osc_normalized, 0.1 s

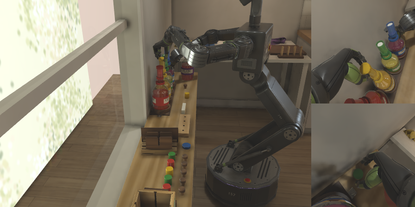R 656 -87 46, 13 14 -98, 70 -71 -1, 61, tips 14 9 125, 24 85 126, 7 85 125, -10 40 66, -21 39 59. L 505 253 301, 11 -8 -99, -93 33 -13, 36, tips 15 -20 124, 24 -71 125, 6 -70 125, -10 -43 56, -22 -42 51. Base. Camera -291 1777 825, 44 -79 -44, -88 -47 -4

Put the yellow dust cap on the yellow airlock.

[0.000, 0.000, 0.000, 0.000, 0.000, 0.000, -0.27, 0.000, 0.000, 0.000, 0.000, 0.000, 0.000, 0.000, 0.000, 0.000, 0.000, 0.000, 0.000, 0.000, 0.000, 0.000, -0.004, 0.006, -0.012, 0.029, 0.059, -0.001, 0.58, 0.000, 0.000, 0.000, 0.000, 0.000, 0.000, 0.000, 0.000, 0.000, 0.000, 0.000, 0.000, 0.000, 0.000, 0.000, 0.000, 0.000, 0.000]
